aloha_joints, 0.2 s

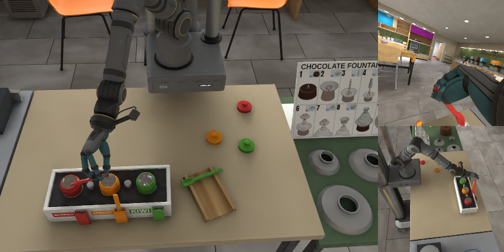R joints 42 31 19 102 -16 -20 37, 626 -204 244, 63 18 -75, 65 -65 39, 7, tips 13 27 105, 19 46 106, 4 48 105. Torso joints 588. Base. Camera 1082 -38 962, -64 7 -77, 7 100 2
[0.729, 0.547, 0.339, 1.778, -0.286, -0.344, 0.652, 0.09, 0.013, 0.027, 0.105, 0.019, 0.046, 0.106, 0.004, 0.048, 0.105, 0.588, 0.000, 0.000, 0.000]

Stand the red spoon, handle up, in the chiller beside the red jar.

[0.717, 0.598, 0.303, 1.742, -0.136, -0.417, 0.696, 0.00, 0.016, 0.043, 0.099, 0.017, 0.035, 0.101, 0.004, 0.044, 0.103, 0.588, 0.000, 0.000, 0.000]
